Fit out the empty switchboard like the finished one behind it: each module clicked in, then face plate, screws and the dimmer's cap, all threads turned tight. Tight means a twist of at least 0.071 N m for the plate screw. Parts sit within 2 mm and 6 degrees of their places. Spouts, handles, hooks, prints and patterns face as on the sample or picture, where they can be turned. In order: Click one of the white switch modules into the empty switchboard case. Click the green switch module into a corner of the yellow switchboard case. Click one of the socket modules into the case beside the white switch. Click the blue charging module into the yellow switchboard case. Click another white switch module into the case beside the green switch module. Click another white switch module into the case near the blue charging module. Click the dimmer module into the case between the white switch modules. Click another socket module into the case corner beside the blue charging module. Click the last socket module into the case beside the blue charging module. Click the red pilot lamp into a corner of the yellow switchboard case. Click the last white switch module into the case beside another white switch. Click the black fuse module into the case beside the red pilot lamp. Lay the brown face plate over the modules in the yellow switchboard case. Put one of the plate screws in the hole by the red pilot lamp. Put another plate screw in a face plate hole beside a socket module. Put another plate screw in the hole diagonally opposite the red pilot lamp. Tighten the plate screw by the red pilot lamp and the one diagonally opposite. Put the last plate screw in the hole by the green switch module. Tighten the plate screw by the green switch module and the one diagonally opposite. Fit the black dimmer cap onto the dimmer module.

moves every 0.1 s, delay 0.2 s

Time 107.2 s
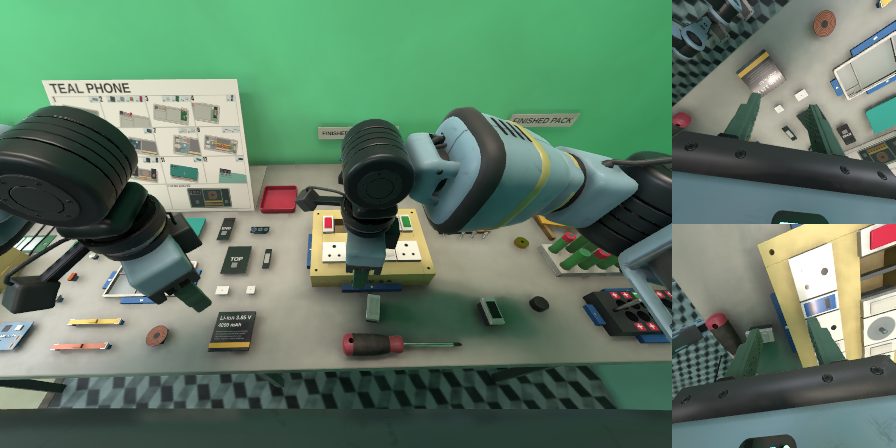C550 R514593299500600501512499599055e590549296 L449584288500600500431500573055e374532269 E500550

R506510486
R502507493
hold
R501501499
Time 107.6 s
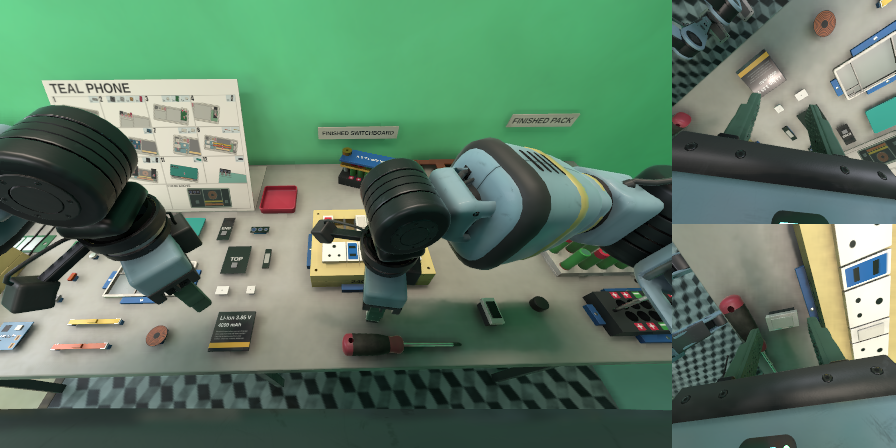C550 R517597291500600500514500599055e593552295 L449584288500600500431500573055e374532269 E500550

hold
hold
R501506500500501500500
R502513500500502500500
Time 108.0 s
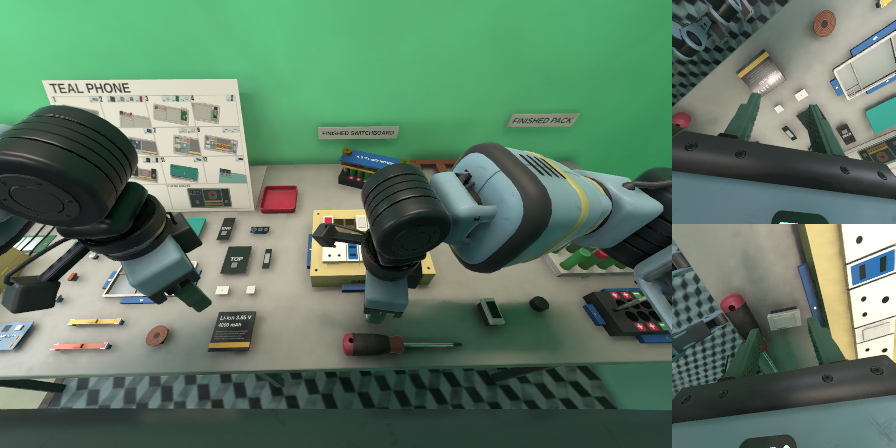C550 R517597291500600500514500599055e593552295 L449584288500600500431500573055e374532269 E500550

R502517500500502500500
R501517500500502500500
R500513500
R500508500
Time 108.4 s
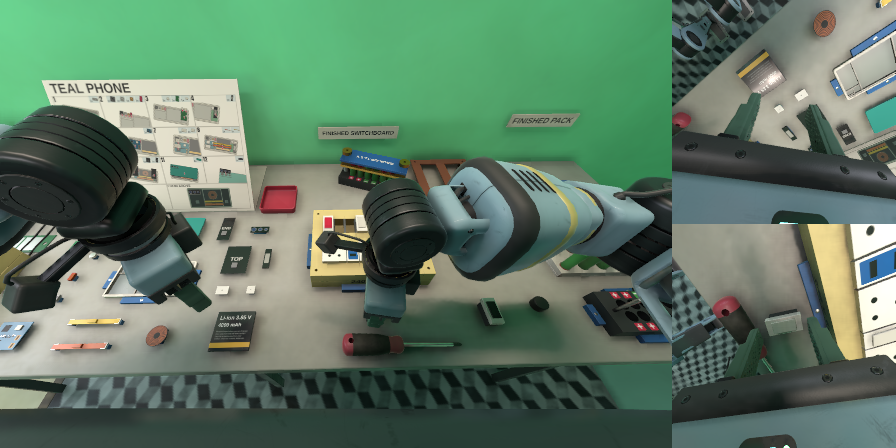C550 R518604291500600500517500599055e594556294 L449584288500600500431500573055e374532269 E500550

R500504500
hold
hold
hold
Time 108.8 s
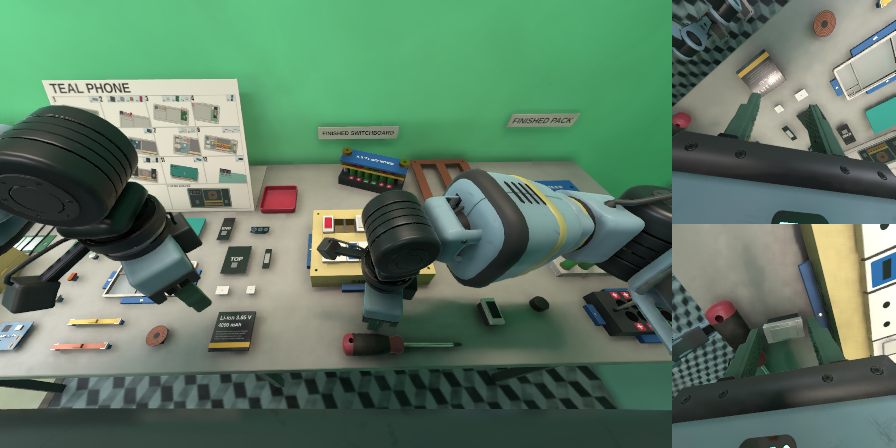C550 R518606291500600500518500598055e594557293 L449584288500600500431500573055e374532269 E500550

R500500500500500500460
R500500500500500500460
R500500500500500500460
R500500500500500500460
R500500500500500500490
R500500500500500500490
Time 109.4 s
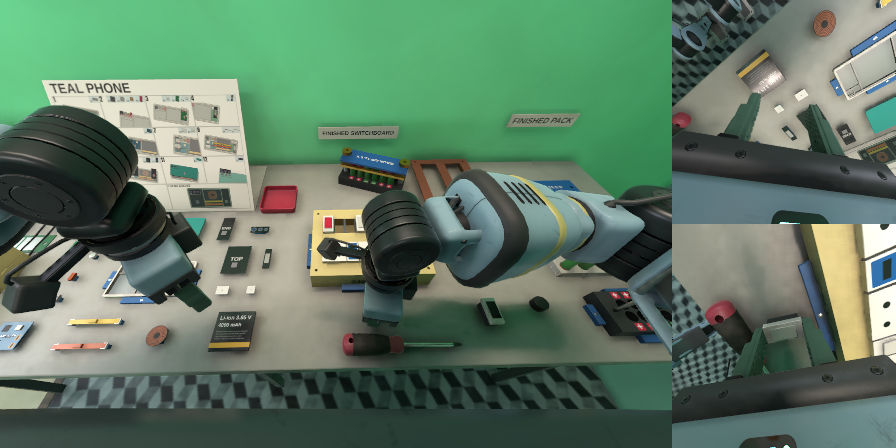C550 R518606291500600500518500598043e594557293 L449584288500600500431500573055e374532269 E500550

R500494500500500500490
R500483501
R500472501500499500500
R499464502500497500500
R498467509500496499500
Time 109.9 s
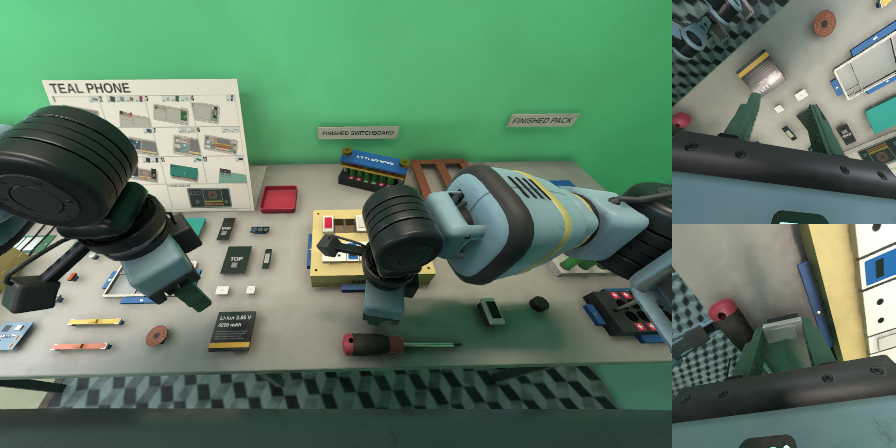C550 R518601291500600500517500598043e594553294 L449584288500600500431500573055e374532269 E500550

R496477520500497499500e495483504
R493487535500496500500e491488504
R490494551500495500500e486493505
R488497560500494500500e481495506
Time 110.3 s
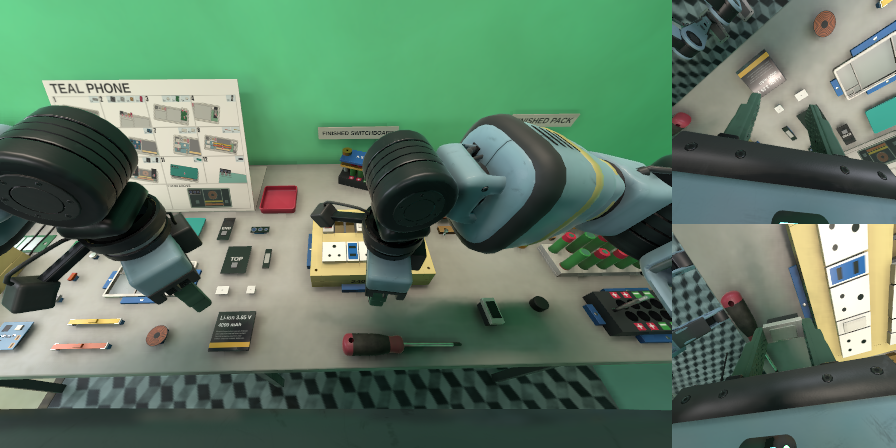C550 R517589297500600500512500599043e592546296 L449583288500600500431500573055e374532269 E500550

R488497562500494500500e476495507
R489499556501495500500e477495506
R491501546502496500500
R494504532502497500500
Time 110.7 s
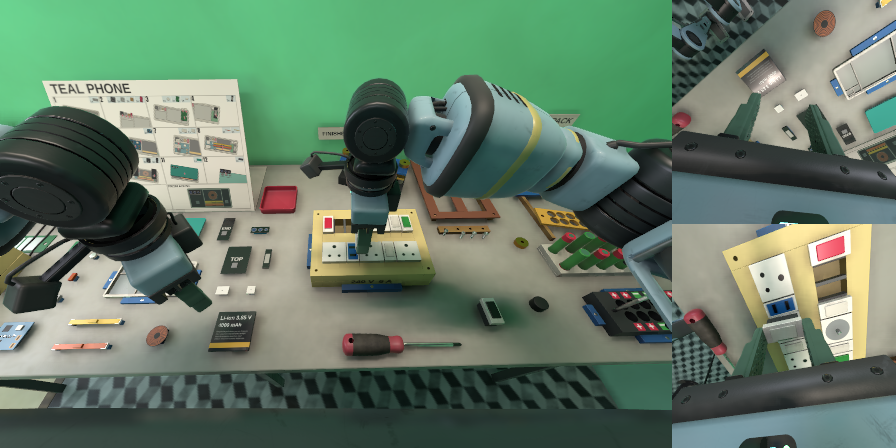C550 R512587322500600498504502600043e582544299 L449584288500600500431500573055e374532269 E500550

R497509517501498500500
R499509507
hold
hold
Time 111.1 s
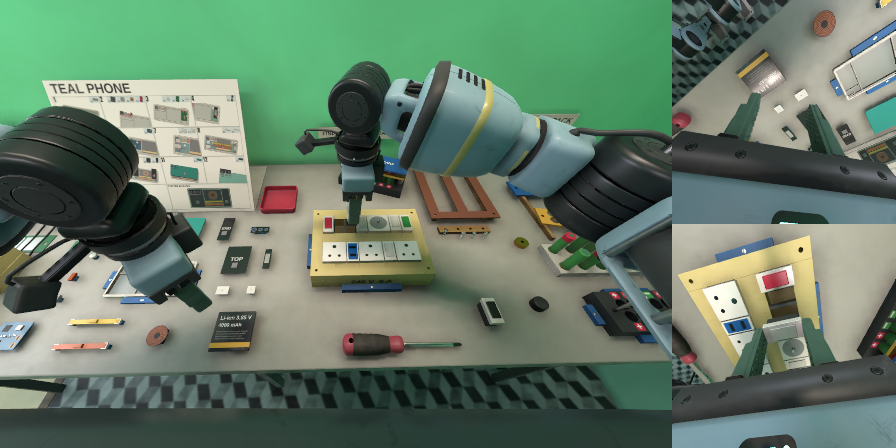C550 R510590334500600500500500600043e577545299 L449584288500600500431500573055e374532269 E500550

hold
R499507499
R498513499
R498514499
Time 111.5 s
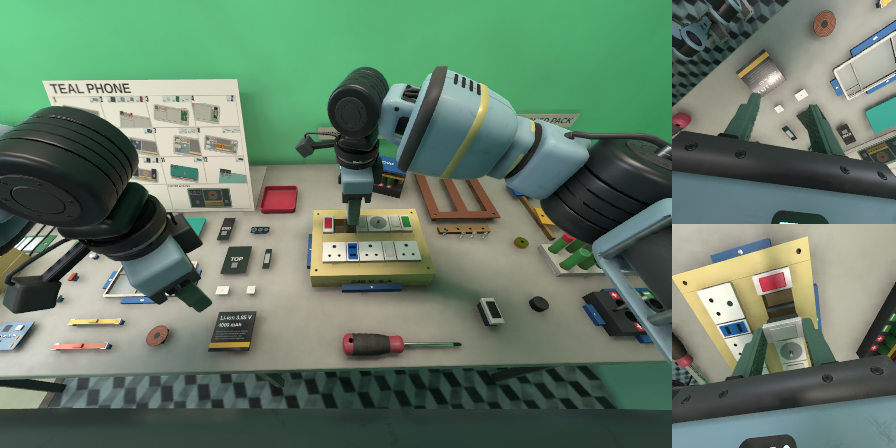C550 R510591334500600500500500600043e577546299 L449584288500600500431500573055e374532269 E500550

R499511500
R500507500
hold
hold
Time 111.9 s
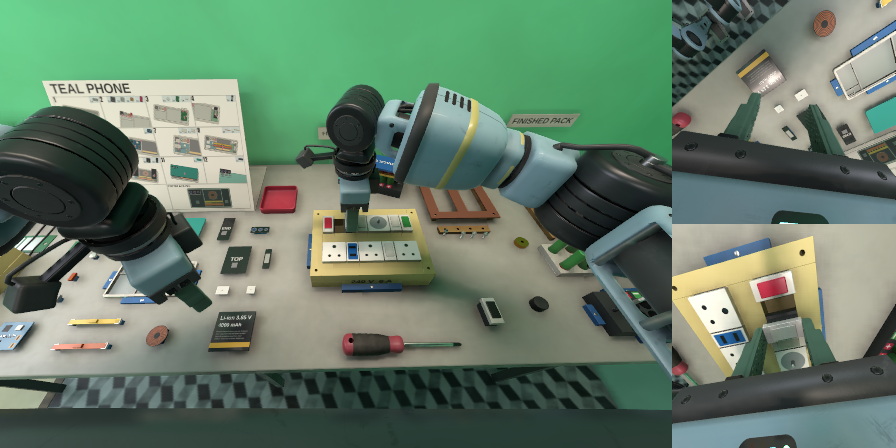C550 R509596334501600500500500600043e577548299 L449584288500600500431500573055e374532269 E500550

R500508500
R500515500500500501500
R500520500
R499522500
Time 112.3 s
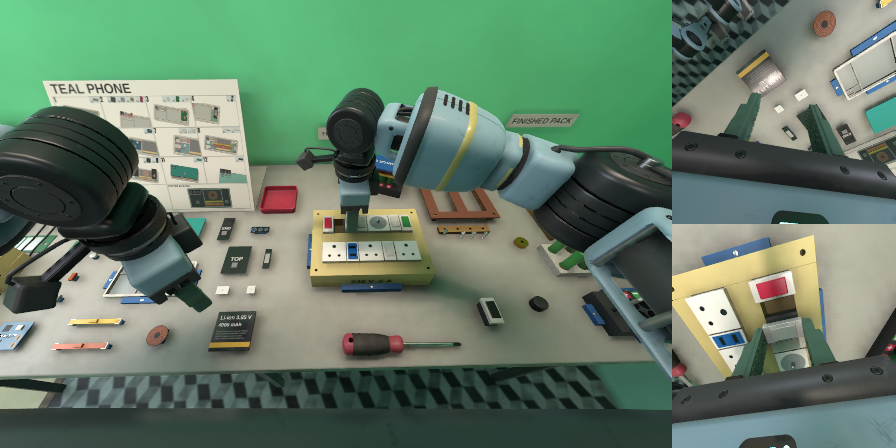C550 R510598334500600500500500600043e577550299 L449584288500600500431500573055e374532270 E500550

R499524500
R500524500
hold
hold
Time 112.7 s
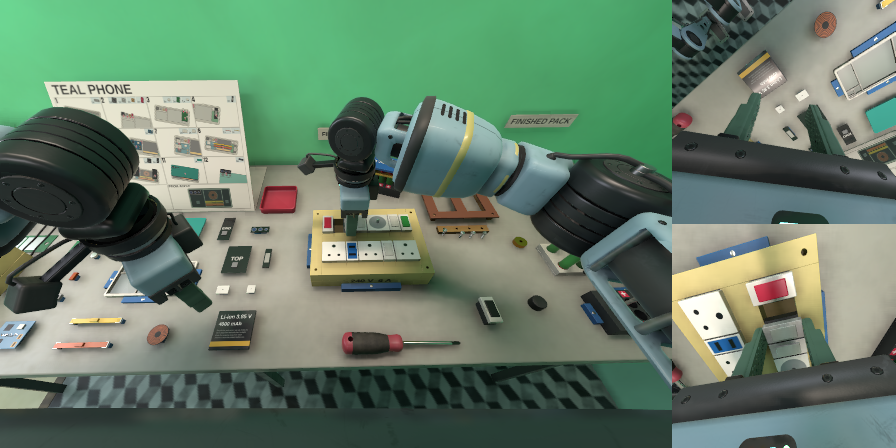C550 R510600335499600501500499600043e577551300 L448584289500600500431499573055e374532270 E500550

R500516500
R500509500e501500500
R499504500
R499500500
R499499500
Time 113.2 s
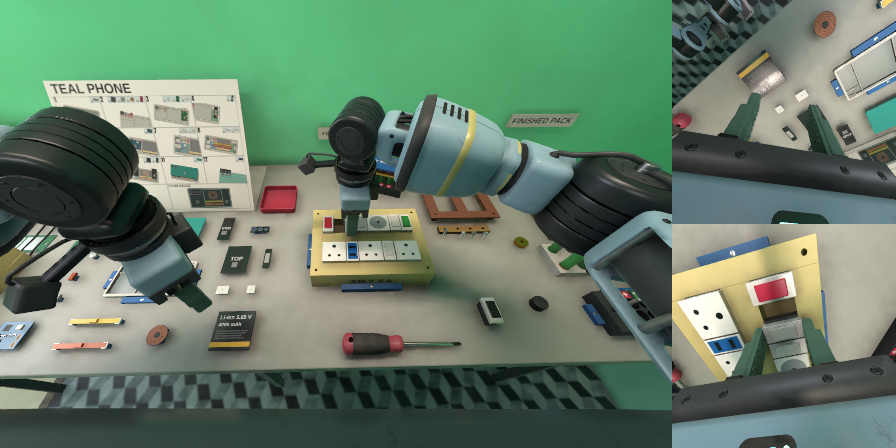C550 R510599334500600501500499600043e578550299 L449584288500600500431500573055e374532270 E500550

hold
hold
R499499500499499500512
hold
hold
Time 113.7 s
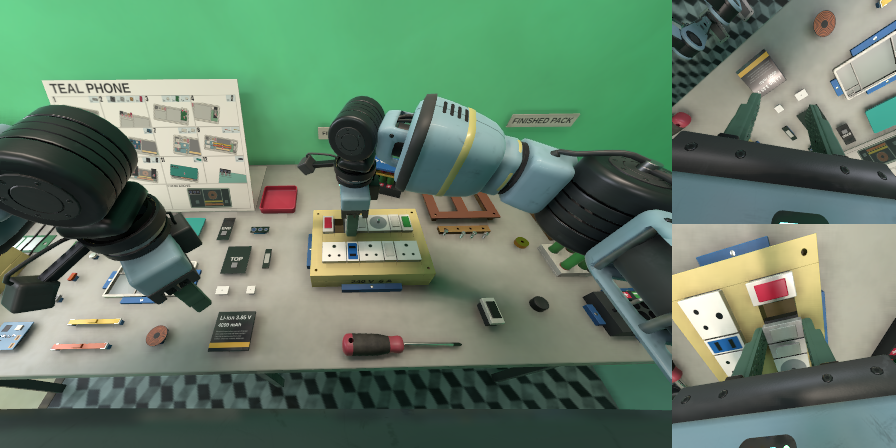C550 R510599334500600501500499600043e578550299 L449583288500600500431500573055e374532269 E500550

hold
R502495499
R505487497
R514482490
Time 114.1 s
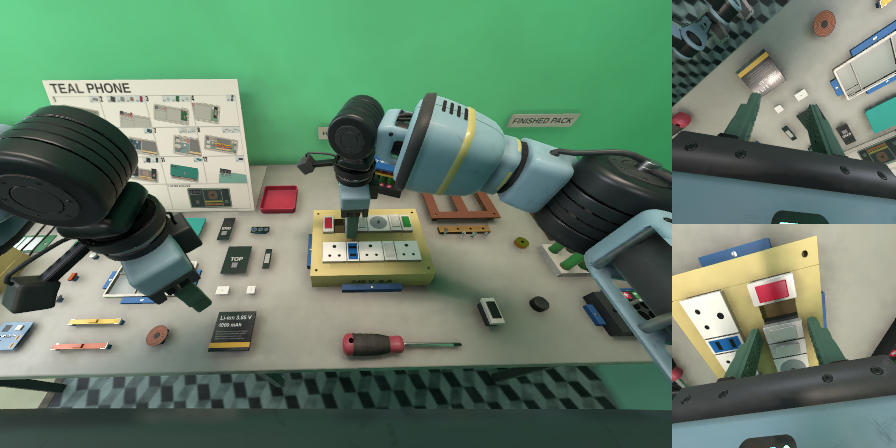C550 R510598334500600500499500600055e578549299 L449584288500600500431500573055e374532269 E500550

R528484480
R540489471
R547495465
R550499462e554500476
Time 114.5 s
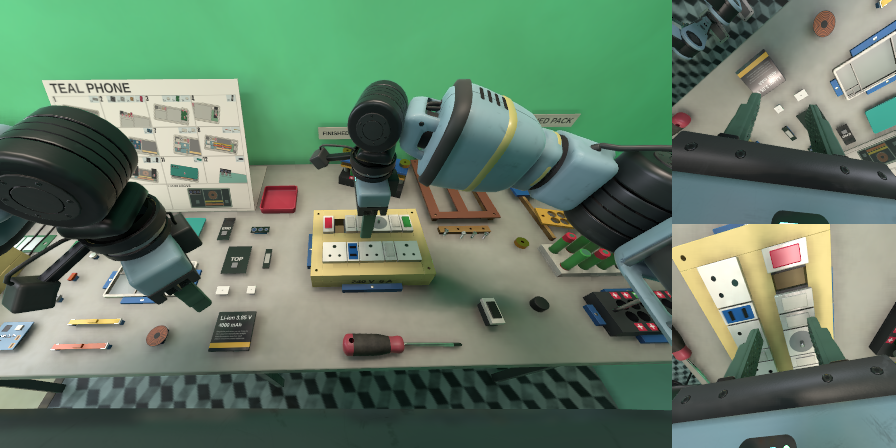C550 R520592326500600501499499600055e590547296 L449584288500600500431500573055e374532269 E500550

R552502462e554499471
R551504462
R551506461
R549507462
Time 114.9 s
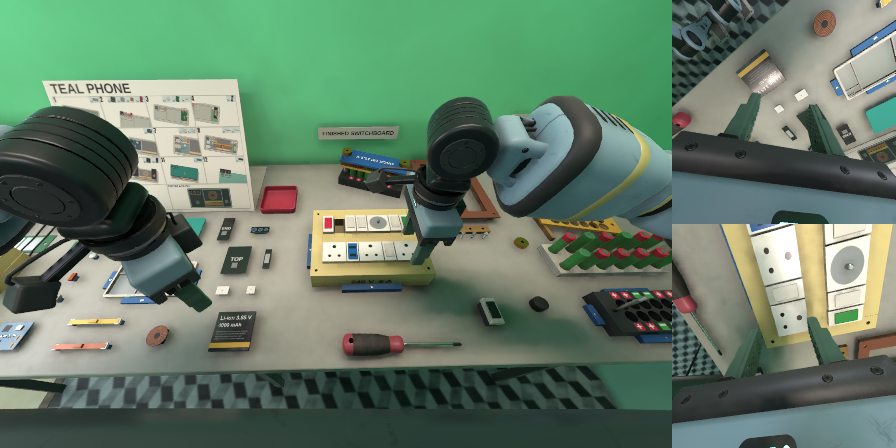C550 R542592310500600501499499600055e614547284 L449584288500600500431500573055e374532269 E500550

R547510465
R541510469
R533509475
R524507481499500500500
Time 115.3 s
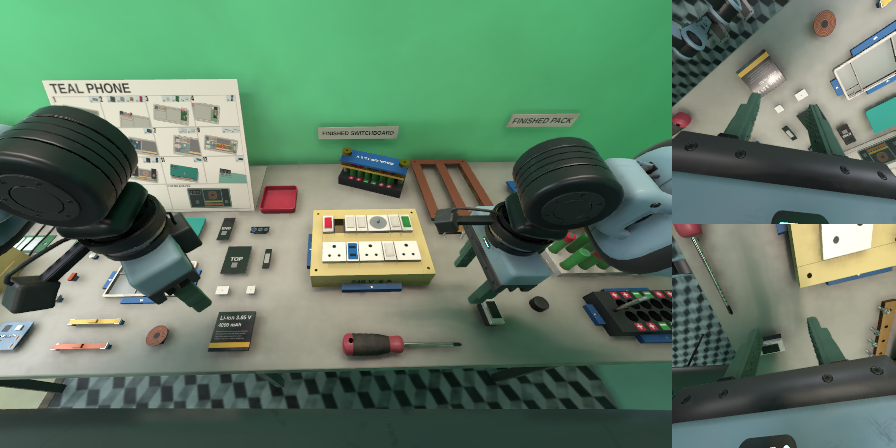C550 R562595295500600501499499600055e632549265 L449584288500600500431500573055e374532269 E500550

R515504488
R508502494
R503501498
hold
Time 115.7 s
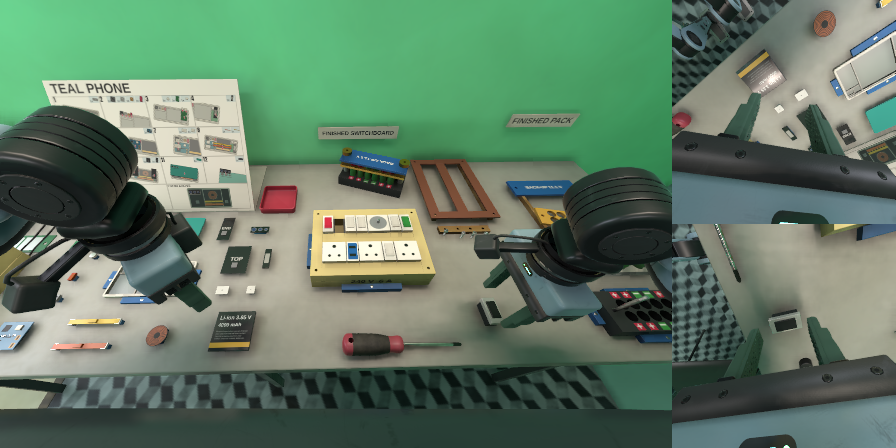C550 R570597289500600501499499600055e638548255 L449584288500600500431500573055e374532269 E500550

hold
R502506501
R503513502
R503517502
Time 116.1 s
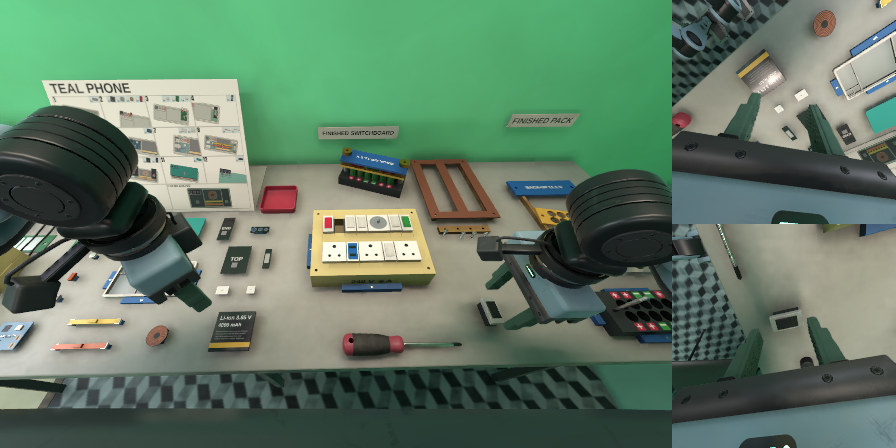C550 R570598289500600500499500600055e639548254 L449584288500600500431500573055e374532269 E500550

R502517501
R501513501500499500500e499501500
R500508500
R499503500
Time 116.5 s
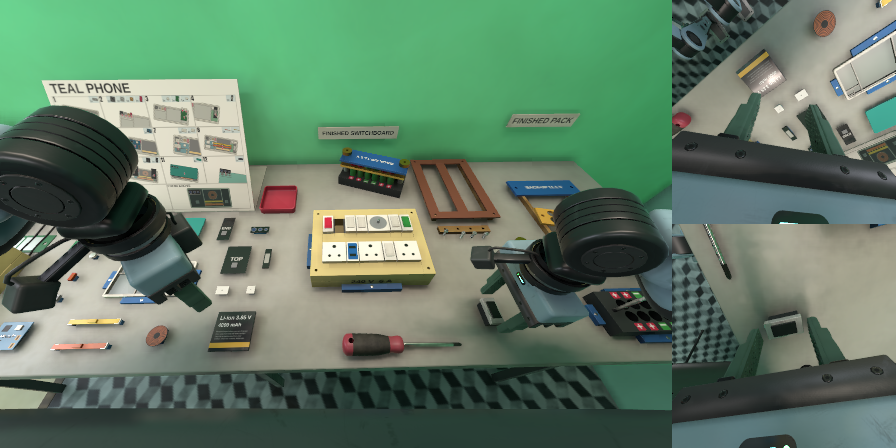C550 R571605290500600500499500600055e639550254 L449584288500600500431500573055e374532269 E500550

hold
hold
R500500500
R500500500500500500460
R500500500500500500460
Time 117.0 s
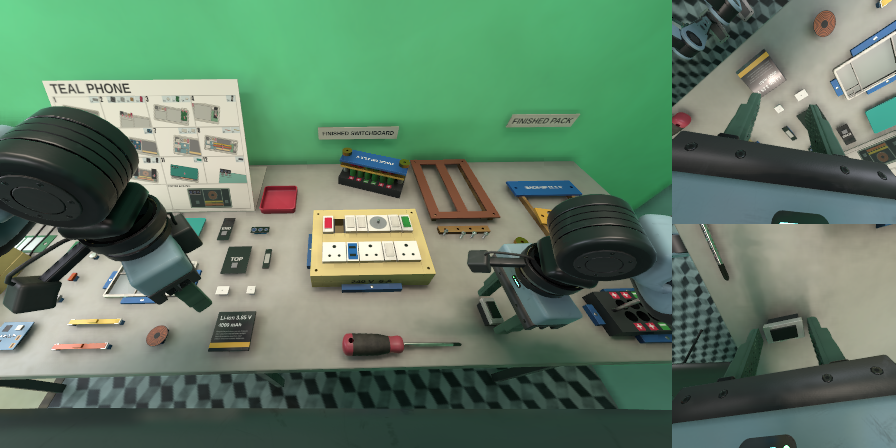C550 R571606290500600500498500600055e639550254 L449584288500600500431500573055e374532269 E500550

R500500500500500500460
R500500500500500500490
R500499500500500500490
R501489500500500500490
R499478501
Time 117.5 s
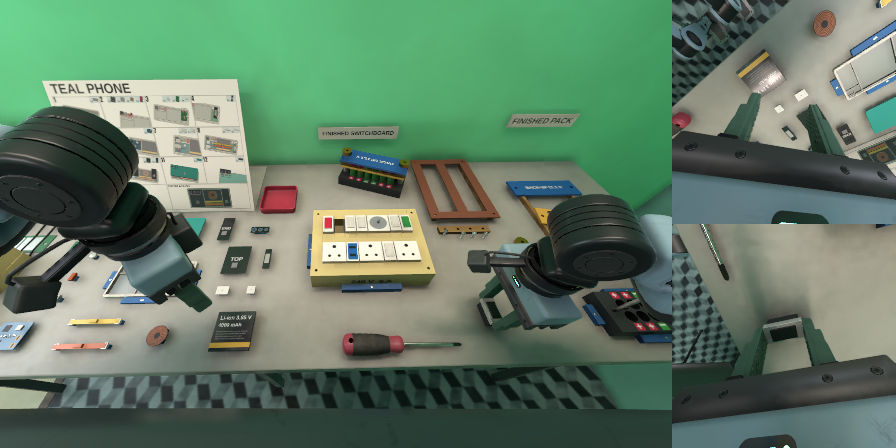C550 R571606290500600500498500600043e639550254 L449584288500600500431500573055e374532269 E500550

R493471504
R485469510
R470475521
R456484530e464496552
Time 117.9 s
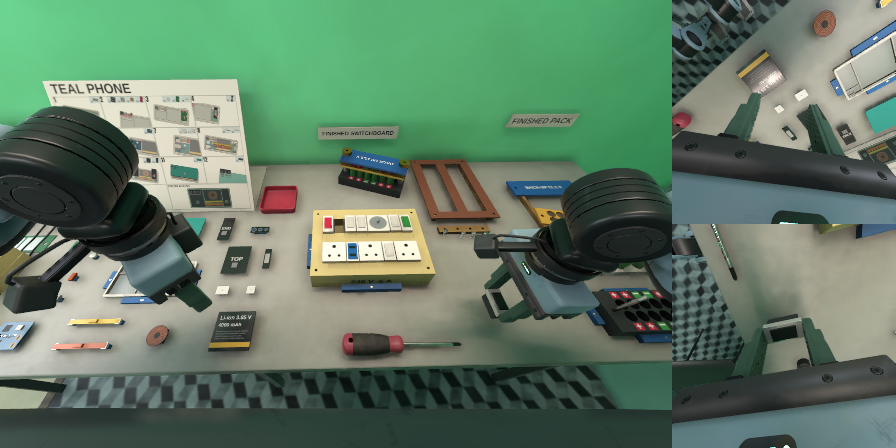C550 R568595292500600500498500600043e636547258 L449584288500600500431500573055e374532270 E500550

R449490534500501499500
R447492535
R446493535
R446493536
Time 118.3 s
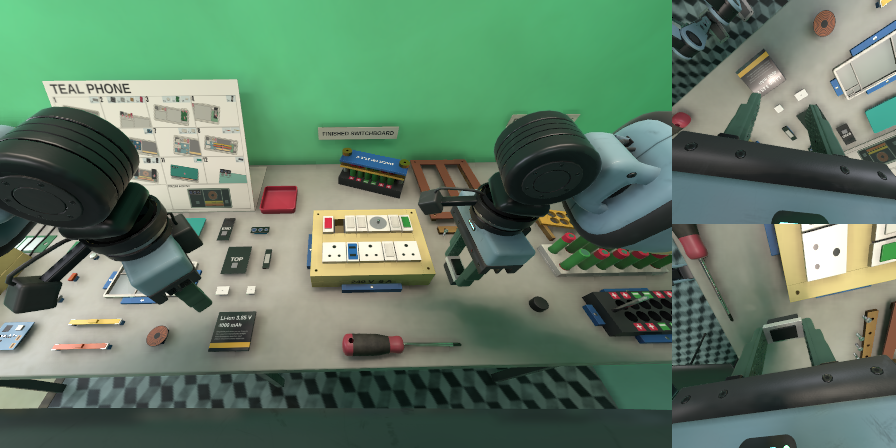C550 R547589305501600499499501600043e618546281 L449584288500600500431500573055e374532269 E500550

R446493536e448493531
R447494536e446491526
R449496534e445493521
R452499532
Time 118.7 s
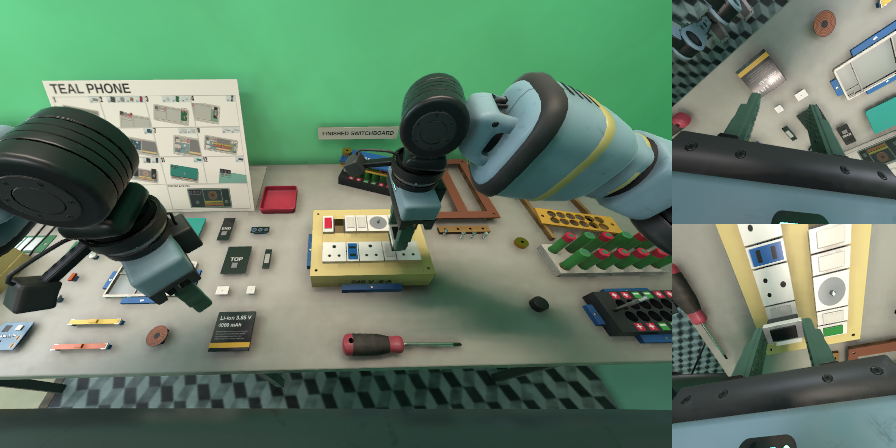C550 R524586321500600499499501600043e594544295 L449584288499600500431500573055e374532269 E500550

R460504528
R470508522
R482511513
R493511506
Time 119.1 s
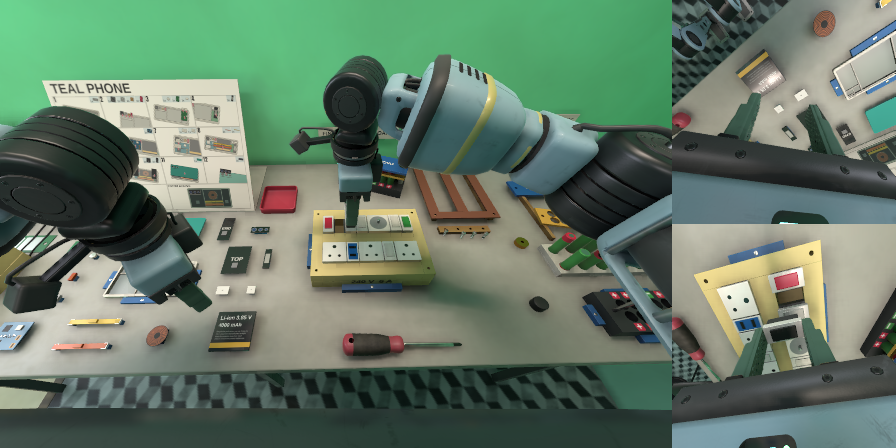C550 R506587332500600499499501600043e574543300 L449584288500600500431500573055e374532269 E500550

R499507502
hold
hold
R500507500500501500500
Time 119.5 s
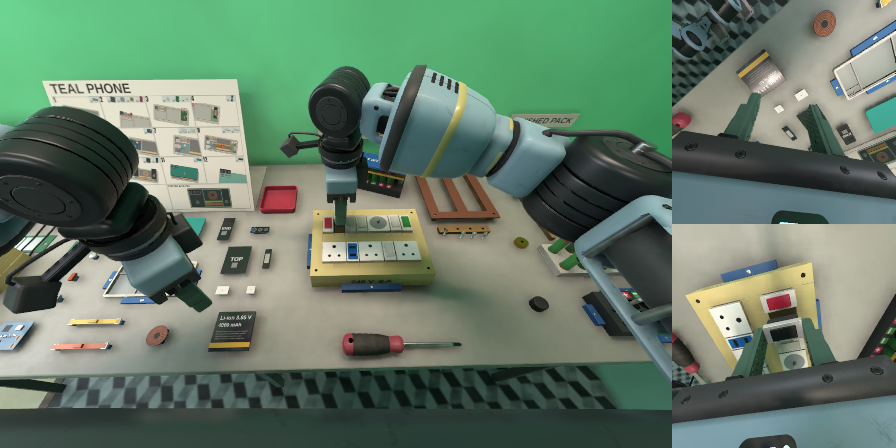C550 R504590334500600500499500600043e572545300 L449584288500600500431500573055e374532269 E500550

R499513500
R499514500
R500511500
R500506499
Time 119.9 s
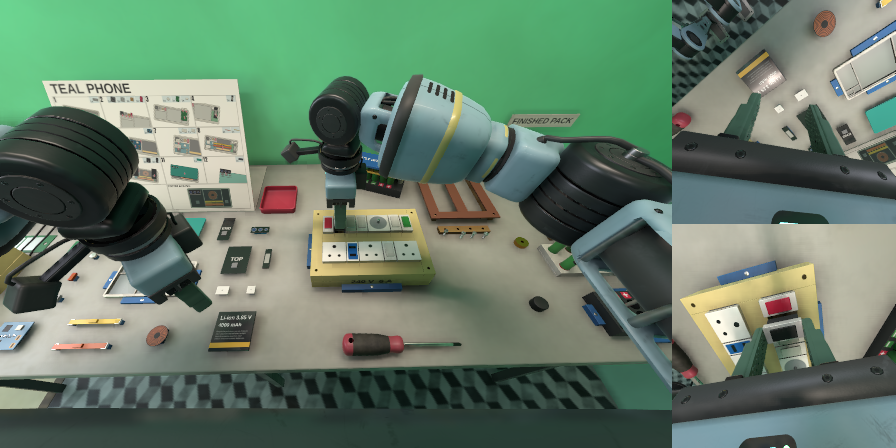C550 R503594334500600500500500600043e571547300 L449584288500600500431500573055e374532269 E500550

hold
hold
R500507500
R500515500
R500521500
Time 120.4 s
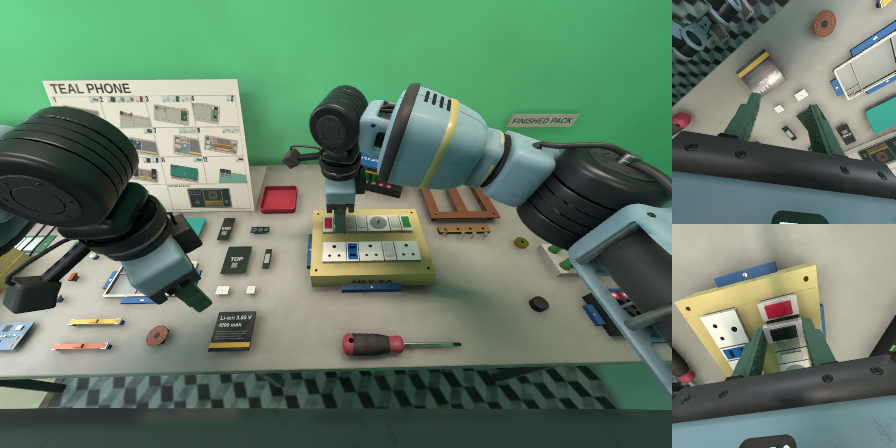C550 R503596334500600500500500600043e572548300 L449584288500600500431500573055e374532269 E500550

R500523500500500500500e502508499
R500525500
R500523500
R500523500
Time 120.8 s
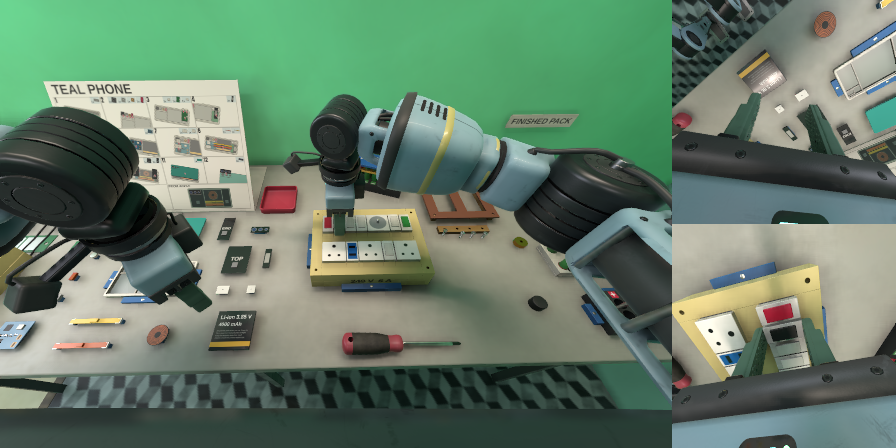C550 R503599334500600501500499600043e572549301 L448584289500600500431499573055e374532270 E500550

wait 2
R500516500
R500509500
R500504500
R500500500
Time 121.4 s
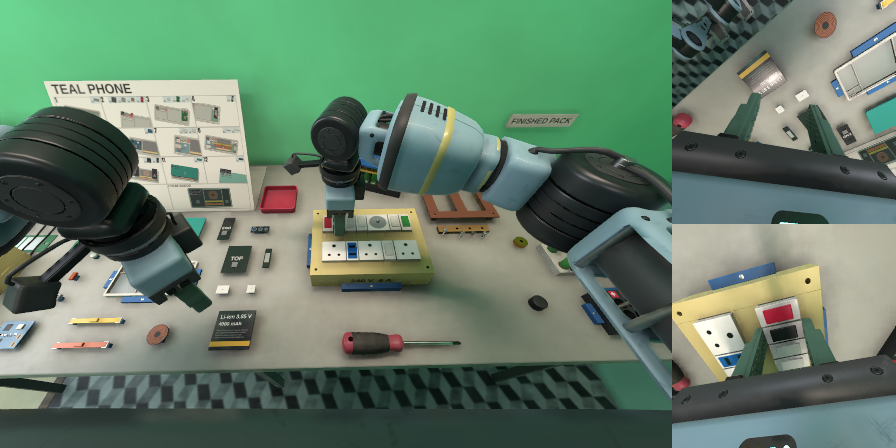C550 R503599334500600501500499600043e572549300 L449584288500600500431500573055e374532270 E500550

R500499500
hold
hold
R500499500499500500510
R500499500499500500506
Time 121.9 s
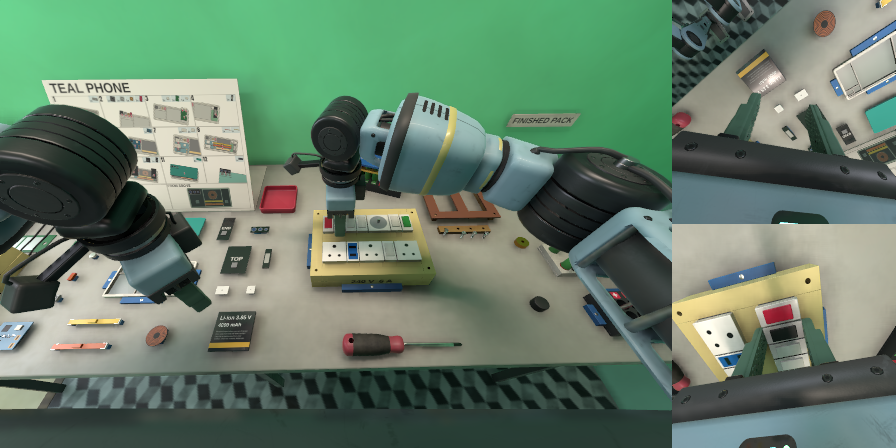C550 R504599334500600501500499600043e572549300 L449583288500600500431500573055e374532269 E500550

hold
hold
R502496500
R505488502500502500500
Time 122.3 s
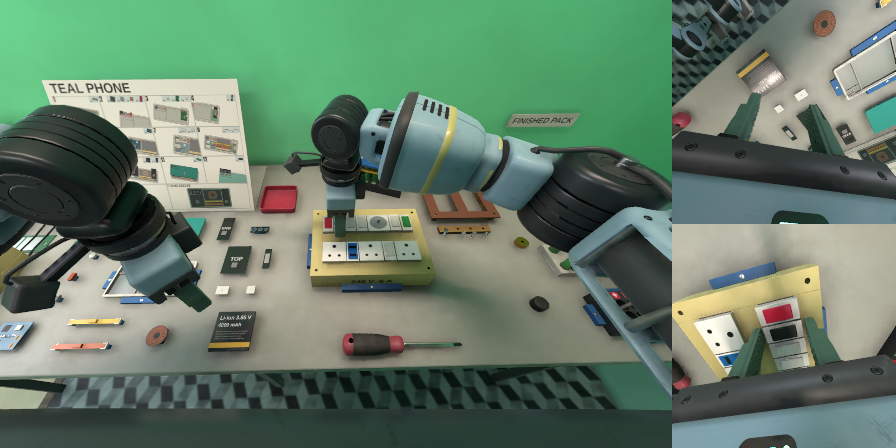C550 R504599334500600500500500600049e572549300 L449583288500600500431500573055e374532269 E500550

R515483507500510500500
R530484513500522499500
R541490517500531500500
R547494520500535500500e530496494
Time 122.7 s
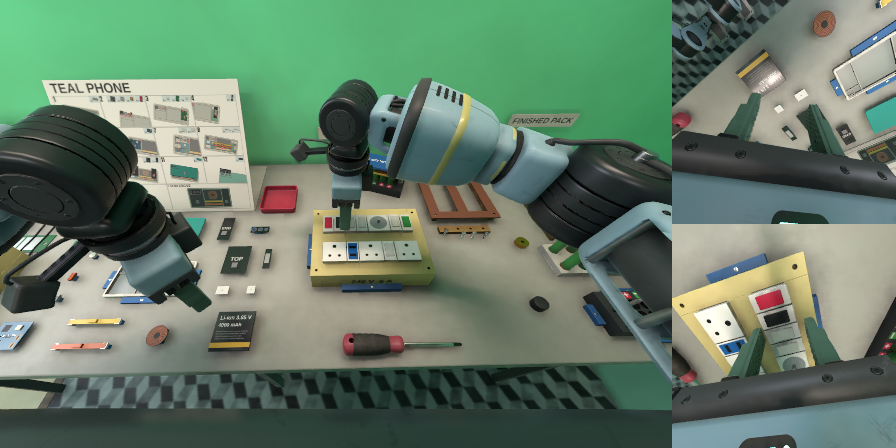C550 R510593337500600500516500599049e577546300 L449583288500600500431500573055e374532269 E500550

R548498521500537500500e529496493
R548501521500537500500
R548504521500536500500
R548506521500536500500
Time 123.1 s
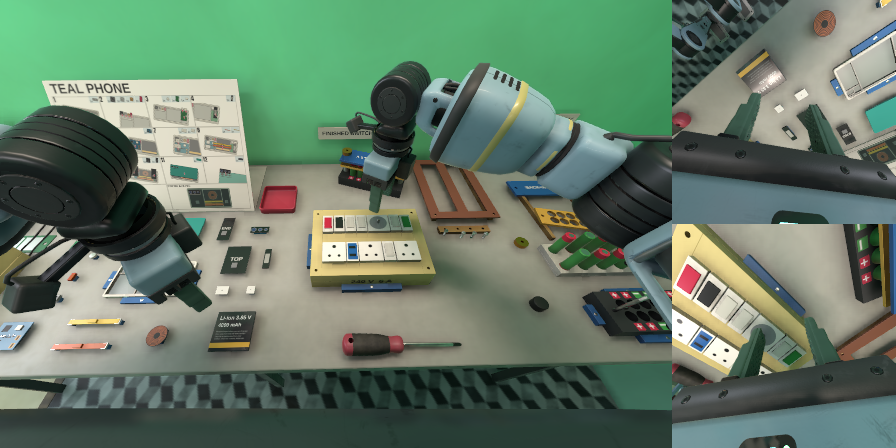C550 R531592345500600500565500576049e589545297 L449584288500600500431500573055e374532269 E500550

R547508520500536500500
R546510520500535500500
R541512518500532499500e511502495
R532514514500527499500e508503495
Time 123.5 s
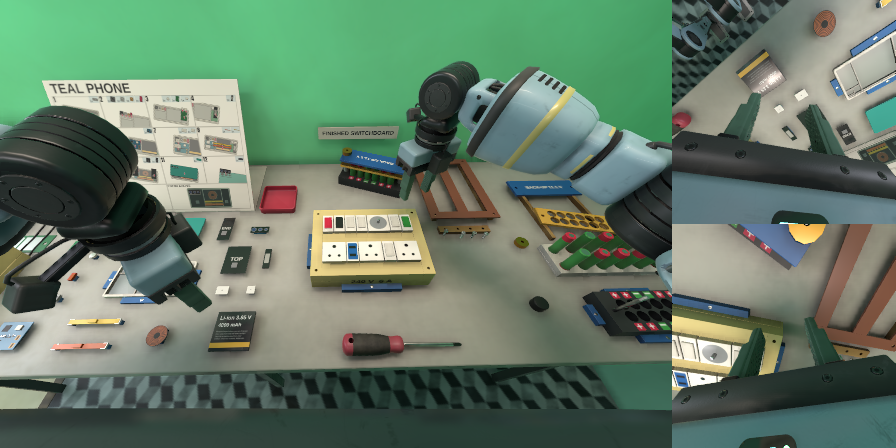C550 R552595354499600500595501532049e597548293 L449584288500600500431500573055e374532269 E500550

R521514509501519500500e506504497
R511512505501511500500
R503509502
R500504500500501500500
